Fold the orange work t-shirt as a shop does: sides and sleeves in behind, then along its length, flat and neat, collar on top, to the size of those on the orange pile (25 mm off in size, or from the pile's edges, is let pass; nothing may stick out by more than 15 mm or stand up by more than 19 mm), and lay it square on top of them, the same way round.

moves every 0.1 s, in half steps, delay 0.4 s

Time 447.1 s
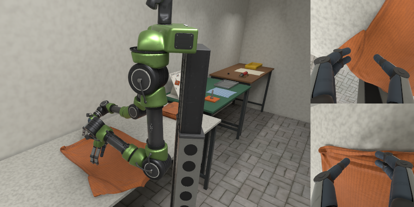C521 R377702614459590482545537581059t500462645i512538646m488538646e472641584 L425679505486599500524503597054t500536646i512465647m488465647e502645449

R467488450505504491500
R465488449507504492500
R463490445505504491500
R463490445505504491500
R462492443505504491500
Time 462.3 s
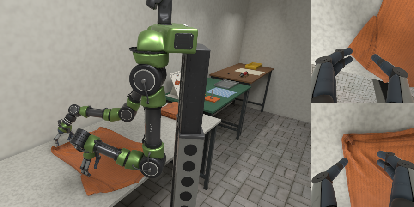C521 R350697574479597512561504579069t500456645i512543647m488543647e458638570 L418688489493600504547500588045t500531645i512468647m488470647e497645453

L496540483497508497500i500501500
L495542485497508497500t500496500i500503500m500503500
L496544486495508496500t500499500i500500501m500501500
L496542489497508495500t500496499i500503499m500503499
L498542490t500501500i500501500m500501500
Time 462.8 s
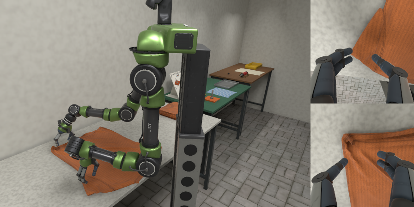C521 R350697574479597512561504579069t500456645i512543647m488543647e458638570 L416696485496600503555500584045t500532645i512469646m488469647e494646454

L500540494497506497500m500500501
L501536496497506497500m500499500
L503524497
hold
hold
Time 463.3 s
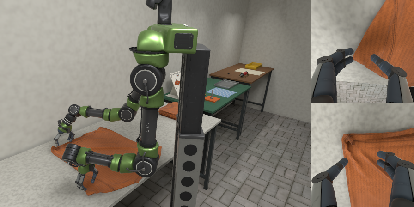C521 R350697574479597512561504579069t500456645i512543647m488543647e458638570 L415704483499600501559500581040t500529645i512472646m488472646e491646455

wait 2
L502500501
L502502501
hold
L501504498
L501504498
L501506498
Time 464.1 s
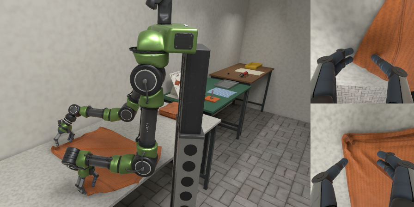C521 R350697574479597512561504579069t500456645i512543647m488543647e458638570 L415709482500600500561500579042t500530645i512471647m488471646e490646455

hold
L503504500
L502504501t500497500i500503500m500502500
L503506503t500489497i500509498m500508498
L505506504t500479493i500517495m500516496
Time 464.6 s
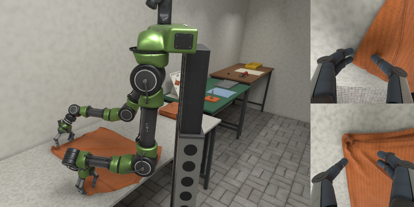C521 R350697574479597512561504579069t500456645i512543647m488543647e458638570 L415710482500600500561500579042t500530645i512471647m488471646e490646455

Lt500471488i500523492m500523493
L506504502t500477490i500519494m500520494
L506504502t500489497i500510498m500511498
L505506504t500499502i500504501m500503501
L505504504t500502504i500501502m500500502
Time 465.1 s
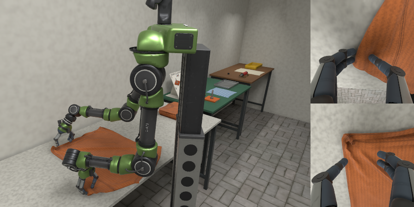C521 R350697574479597512561504579069t500456645i512543647m488543647e458638570 L415711483500600500561500579024t500520643i512480645m488478645e490646455

L505504504t500503503i500500501m500499501
L506502502t500506503i500497501m500496502
L506502502t500508504i500495502m500495503
L506504502t500509504i500494502m500494503
L506504502t500504502i500498501m500497502
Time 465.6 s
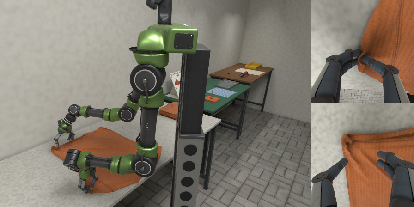C521 R350697574479597512561504579069t500456645i512543647m488543647e458638570 L416712484500600500561500579000t500507640i512491644m488490643e490646455

L507504504t500496499i500505499m500502500
Lt500487494i500513495m500510496
L507504504t500479488i500520491m500518492
L505502504t500477486i500521490m500520491
L505502504
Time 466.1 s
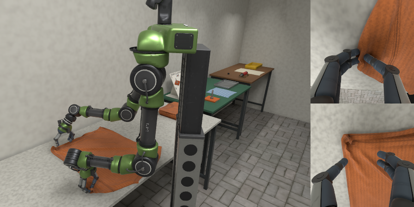C521 R350697574479597512561504579069t500456645i512543647m488543647e458638570 L416711484500600500561500580008t500512643i512486646m488487645e490646455

L505502504
L507504504i500519490m500518491
hold
hold
hold
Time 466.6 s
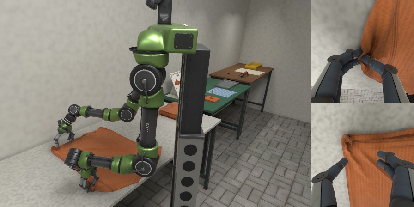C521 R350697574479597512561504579069t500456645i512543647m488543647e458638570 L417712485500600500561500579000t500505640i512492644m488492643e491646455

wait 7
R503500500503496500500t500503500i500498500m500498500
R503500500507490501500t500508500i500494500m500494500
R501502498509486502500t500503500i500497500m500497500
R500502500510484504500t500509499i500492500m500492500
R500504500510484504500t500498500i500499500m500500501
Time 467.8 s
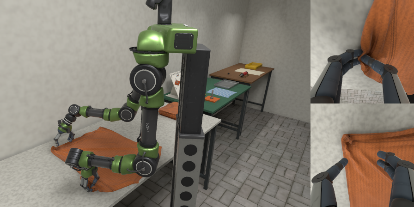C521 R350697574479597512561504579069t500456645i512543647m488543647e458638570 L418712486500600500561500579000t500505640i512492644m488492643e491646455

R500504500510484504500t500498500m500501500
R499506502510484504500i500502500m500502500
R497506500510482504500t500499500i500501500
R496506502512482505500
R496508502512482505500t500501500i500499500m500499500
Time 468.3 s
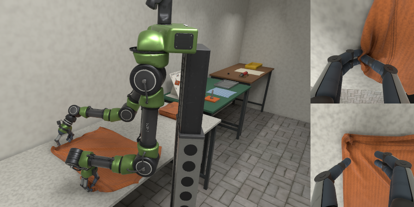C521 R350698575476596516553499585057t500463645i512537647m488537647e458638570 L418712486500600500561500579000t500505640i512492644m488492643e491646455

R496510502512482505500
R496512502513482503500
R496510502513480503500t500504500i500497500m500497500
R495510503513480503500t500501500i500499500m500499500
R495512503512480505500t500504500i500497500m500497500
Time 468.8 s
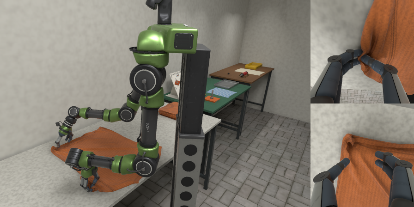C521 R348700575471593521542493591060t500461645i512538647m488538647e458638569 L418712486500600500561500579000t500505640i512492644m488492643e491646455

R495514503512482505500t500501500i500499500m500499500
R495516503512482505500t500499500
R493518502513482506500t500499500m500499500
R492520503512482508500
R489522504512482510500
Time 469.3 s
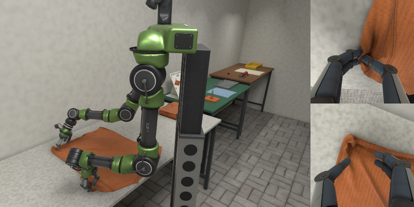C521 R347703576465590524529486595054t500464645i512536647m488536647e457637569 L418712486500600500561500579000t500505640i512492644m488492643e491646455

R483518507511484509500
R479512509511486509500
R470506516506490508500
R462504523503494508500
R452500528
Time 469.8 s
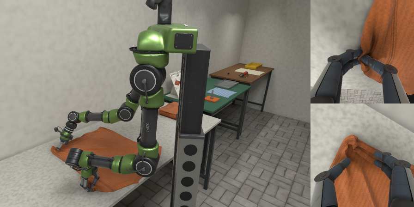C521 R345707577457586527517478596055t500464645i512535647m488535647e456637569 L418712486500600500561500579000t500505640i512492644m488492643e491646455

R447498528499498507500
R444498525499496507500
R444500525499496507500
R442498524499496507500
R445498524499496507500
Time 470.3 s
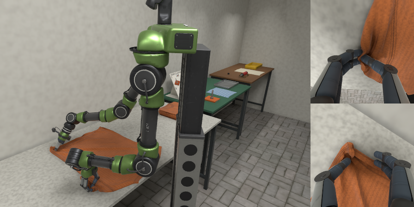C521 R337708581451583528513475596055t500464645i512535647m488535647e450634571 L418712486500600500561500579000t500505640i512492644m488492643e491646455

R456496517499496507500
R471494512498498506500
R485484505
R496472502
R503456503
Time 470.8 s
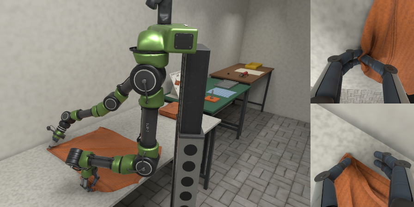C521 R323709586445580525511477597054t500464645i512535647m488535647e432620576 L418712486500600500561500579000t500505640i512492644m488492643e491646455

R509450502
R506458502
hold
hold
hold
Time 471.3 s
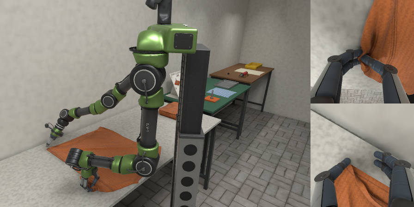C521 R321704587444579524511478597054t500464645i512535647m488535647e431620577 L418712486500600500561500579000t500505640i512492644m488492643e491646455

hold
R516492500
R527488502501500498500
R537486506503500497500
R539486507
R540488506503500497500
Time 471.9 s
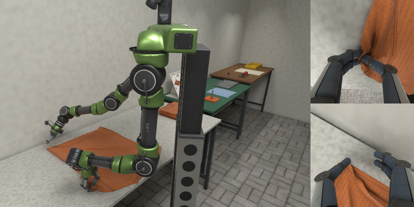C521 R321700588444579525511478597054t500464645i512535647m488535647e435623576 L418712486500600500561500579000t500505640i512492644m488492643e491646455

R540490506
R540490506503500497500
R540492506
R542494507503500497500
R542496507503502497500
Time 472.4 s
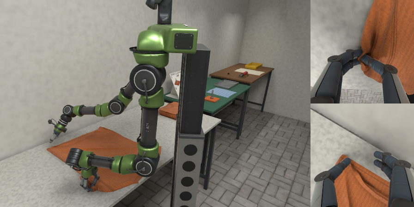C521 R329698589446580525511476597054t500464645i512535647m488535647e445630575 L418712486500600500561500579000t500505640i512492644m488492643e491646455

R540494508503502497500
R540496508503500497500
R542496507503500497500
R542498507503500497500
R543500505503500497500
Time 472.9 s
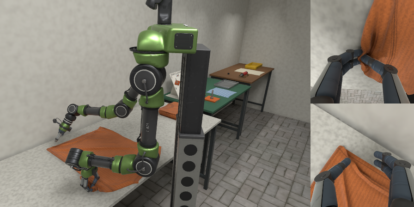C521 R336697590447581527510475596054t500464645i512535647m488535647e451634574 L418712486500600500561500579000t500505640i512492644m488492643e491646455

R542500507504500495500
R544504507504500495500
R546508505504500495500
R549514505504500495500
R546516505505498494500
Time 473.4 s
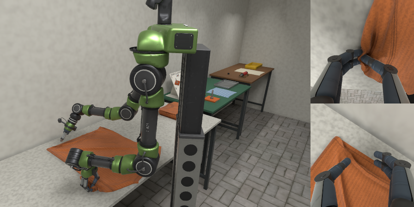C521 R345696592449581528510473596054t500464645i512535647m488535647e459638573 L418712486500600500561500579000t500505640i512492644m488492643e491646455

R540520508505498494500
R532524509505498494500
R522532511
R512538513
R505534515
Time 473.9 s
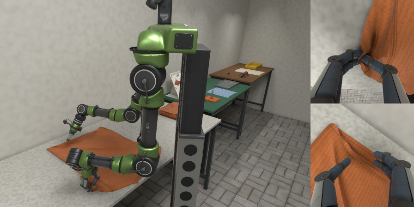C521 R354699593452582530509470595054t500464645i512535647m488535647e466641572 L418712486500600500561500579000t500505640i512492644m488492643e491646455

R500526518
R492514522
R486506528502500501500
R478500534
R476498537
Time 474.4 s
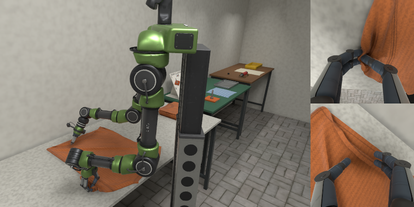C521 R358705596454583532507468594054t500464645i512535647m488535647e468641572 L418712486500600500561500579000t500505640i512492644m488492643e491646455

R472498539502500501500
R474498539
R475498542502500501500
R475496542502500501500
R475496544
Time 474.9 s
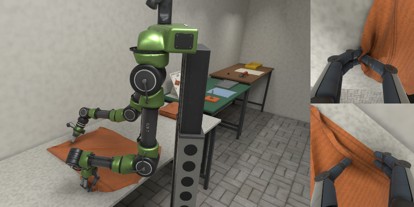C521 R355707602453582532507467594054t500464645i512535647m488535647e464640575 L418712486500600500561500579000t500505640i512492644m488492643e491646455

R476496543500500503500
R481498537
R485496529
R490492521502500501500
R498490511
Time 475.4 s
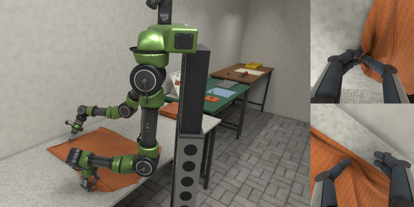C521 R349707611453582533507466594054t500464645i512535647m488535647e456636580 L418712486500600500561500579000t500505640i512492644m488492643e491646455

R502480504
R504468501
R506458500
R506456500
R504468498
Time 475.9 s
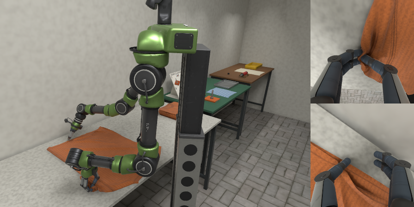C521 R346707617452581533508466594054t500464645i512535647m488535647e452633583 L418712486500600500561500579000t500505640i512492644m488492643e491646455

hold
R501492498
R501496498
hold
hold
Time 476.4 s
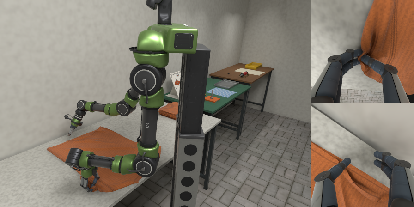C521 R346699617452581533508466594054t500464645i512535647m488535647e454634582 L418712486500600500561500579000t500505640i512492644m488492643e491646455

R514494496
R527490497
R536488495
R541488496500502500500
R542488494
R541492496
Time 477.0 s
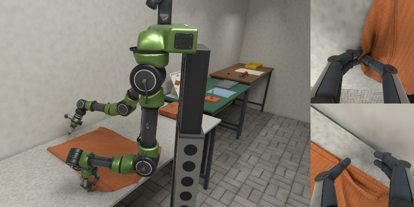C521 R347698617452581533508466594054t500464645i512535647m488535647e454635582 L418712486500600500561500579000t500505640i512492644m488492643e491646455

R541494496
R541494496
R541496496
R542496497
R541498498498500499500
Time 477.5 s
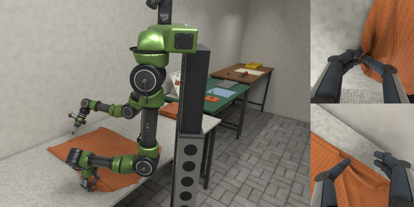C521 R355696616452581534509466594054t500464645i512535647m488535647e462639579 L418712486500600500561500579000t500505640i512492644m488492643e491646455

R543500500
R543502500
R545508500
R545512500500502497500
R545520500
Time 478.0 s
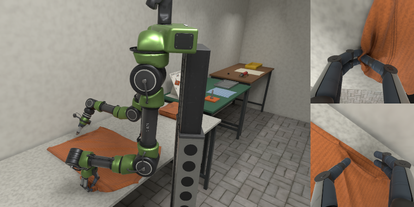C521 R363696616452581533508466594054t500464645i512535647m488535647e470641577 L418712486500600500561500579000t500505640i512492644m488492643e491646455

R540522503
R533528505498500499500
R522534508
R512540510
R504536514
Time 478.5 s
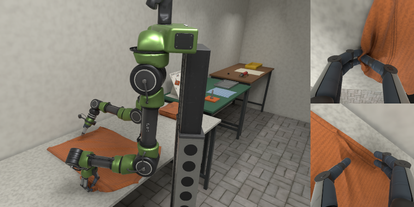C521 R372698616453582533509467594054t500464645i512535647m488535647e477643574 L418712486500600500561500579000t500505640i512492644m488492643e491646455

R498528517
R493514523
R488506529502500501500
R484500537
R480498541502500501500
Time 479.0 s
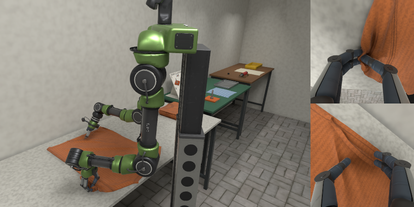C521 R377705618454583532508468594054t500464645i512535647m488535647e479644574 L418712486500600500561500579000t500505640i512492644m488492643e491646455

R477496541
R477498541502500501500
R476498543
R478498544502500501500
R476496546
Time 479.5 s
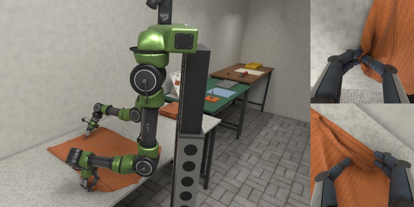C521 R374707624453582533508467594054t500464645i512535647m488535647e474642578 L418712486500600500561500579000t500505640i512492644m488492643e491646455

R478496547503500503500
R480496541
R485496532
R490492521
R496490510499502502500
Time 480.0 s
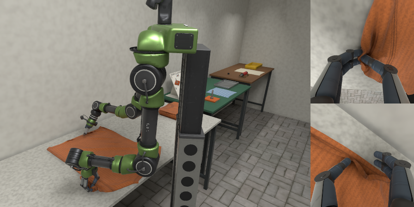C521 R369707634453581534509466594055t500464645i512535647m488535647e467639584 L418712486500600500561500579000t500505640i512492644m488492643e491646455

R497480503
R500470497497504500500
R498460493497504500500
R498456490496504499500
R498466493497502500500
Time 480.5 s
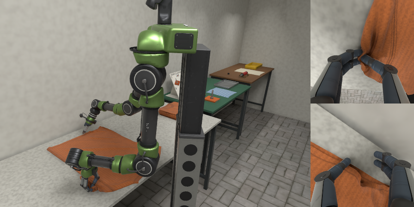C521 R365707641452581534509466593054t500464645i512535647m488535647e462637588 L418712486500600500561500579000t500505640i512492644m488492643e491646455

hold
hold
hold
hold
hold
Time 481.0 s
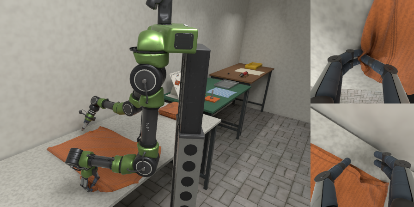C521 R365700640453581534511468594054t500464645i512535647m488535647e463637588 L418712486500600500561500579000t500505640i512492644m488492643e491646455

R492492482496504499500t500501500m500499500
R482488466492508501500
R474484451487512500500i500499500
R469484444484514500500
R466484439483514498500t500504499i500497499m500496499
R464484435483514498500t500501500i500499500m500499500
R464484432482516500500t500504500i500497500m500497500
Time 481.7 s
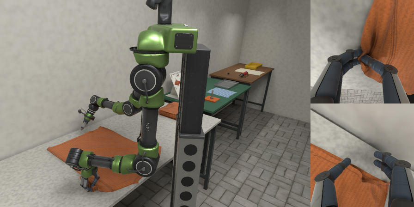C521 R363698638454582533513470595054t500464645i512535647m488535647e463637587 L418712486500600500561500579000t500505640i512492644m488492643e491646455

R462486428480516499500t500500501i500500501m500499500
R461488426479518500500i500499500m500499500
R459490425480518499500
R458492424479518500500
R458494424479518500500t500501500i500499500
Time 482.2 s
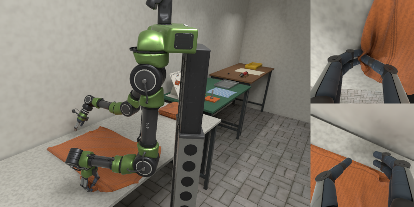C521 R355695623458587527524483595048t500467645i512533646m488532647e459636584 L418712486500600500561500579000t500505640i512492644m488492643e491646455

R458496424477518499500
R460500423479516497500m500499500
R458500424480516499500i500499500
R459502425480516499500t500501500
R461504429482516500500i500499500m500499500
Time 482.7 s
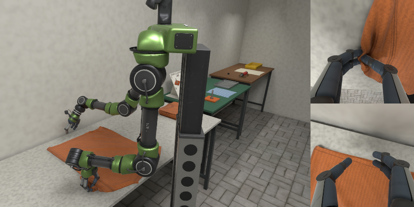C521 R347694609461590519536496593048t500466646i512532646m488532647e455635582 L418712486500600500561500579000t500505640i512492644m488492643e491646455

R464504432482514500500
R467508434483514498500i500499500
R469508438483514498500t500501500
R470508443484512500500m500499500
R474508451486510501500
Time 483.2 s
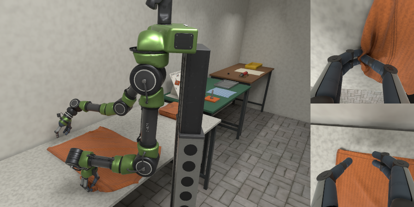C521 R338694593465593510547508588046t500468646i512531646m488531647e448632579 L418712486500600500561500579000t500505640i512492644m488492643e491646455

R482504466492506501500
R492502482494504500500
hold
hold
hold
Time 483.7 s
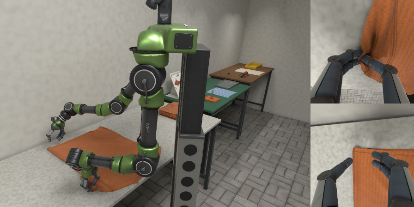C521 R331697580466594502555518582045t500468646i512531646m488530647e443629576 L418712486500600500561500579000t500505640i512492644m488492643e491646455

hold
R502498494503498500500t500502500m500499500
R501500490508496499500t500501500
R500502484511492499500t500505499i500497500m500497500
R499506483513492500500t500501500i500499500m500499500
R499510483513490500500i500498500m500499500
R500514482514490499500t500500499i500500501
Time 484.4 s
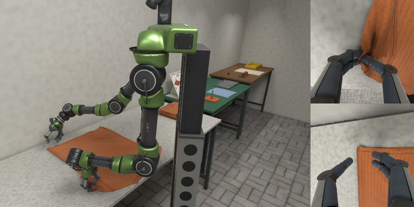C521 R330697578466594501556520580044t500469646i512531647m488530647e441628576 L418712486500600500561500579000t500505640i512492644m488492643e491646455

R500518482514490499500t500500499i500498500m500499500
R502520483516490500500t500501500i500499500
R503524484516490500500t500504500i500497499m500497499
R503524484514490499500t500501501i500498500m500499500
R503528487513492498500t500503499i500496499m500497499
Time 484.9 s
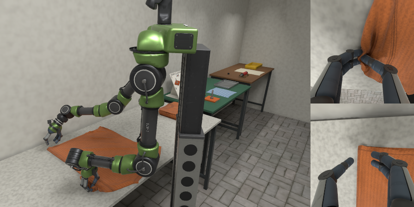C521 R329699575466594507551512585040t500471646i512529647m488528647e440628573 L418712486500600500561500579000t500505640i512492644m488492643e491646455

R504532490510492498500t500499500i500500501m500500501
R504534493510494498500i500500501
R504532493508494499500i500501500
hold
R503508497m500500499
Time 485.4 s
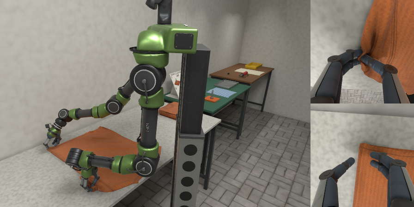C521 R329704572466593514545503589035t500474645i512526646m488526646e438626571 L418712486500600500561500579000t500505640i512492644m488492643e491646455

hold
Rt500502500i500497500m500497499
Rt500505499i500496499m500495499
Rt500502500i500498500m500498500
Rt500507498i500495499m500495499
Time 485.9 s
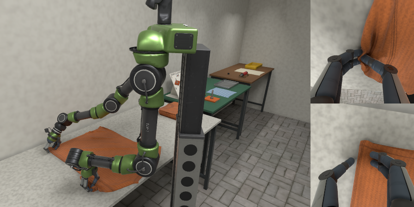C521 R329710571466592518542498591036t500473645i512526646m488526646e435624570 L418712486500600500561500579000t500505640i512492644m488492643e491646455

Rt500502501i500498501m500498501
Rt500504500i500497500m500497500
Rt500510497i500492498m500491498
R503500500t500514495i500488497m500488497
Rt500512495m500489497
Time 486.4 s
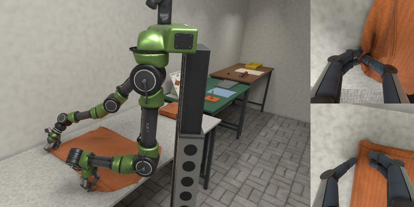C521 R329710571466592518542498591027t500478644i512522646m488523646e435624570 L418712486500600500561500579000t500505640i512492644m488492643e491646455

Rt500506499m500494499
Rt500500501i500499500m500499500
Rt500498502i500500501m500500501
Rt500497502i500501501m500502501
Rt500501500i500498500m500499500
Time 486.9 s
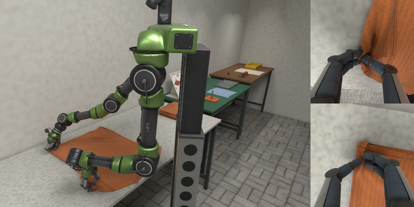C521 R329710571466592518542498591001t500493640i512510644m488511643e435624570 L418712486500600500561500579000t500505640i512492644m488492643e491646455

R500500500t500503500m500497500
Rt500509496i500492497m500492498
Rt500514493i500489495m500488495
R503500500t500510495i500491497m500491497
Rt500505498i500496499m500494498
Rt500509496i500493497m500490496
hold
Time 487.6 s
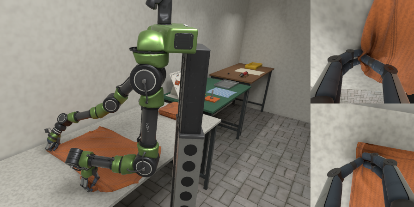C521 R329710571466592518542498591000t500496640i512505642m488508644e435623570 L418712486500600500561500579000t500505640i512492644m488492643e491646455

Rt500517490i500486493m500483492
Rt500519488i500484492m500481491
Rt500519488i500484492m500481490
Rm500480490
Ri500485492
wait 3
Rt500520487
hold
hold
R503494500497500500500i500485491 L503492500500498503500
R504486501496500502500 L504482501500496506500
R503480503493500502500 L506470502501496508500
R505474504493500502500 L508462507502494510500
R506472505492500503500 L511456509501494511500
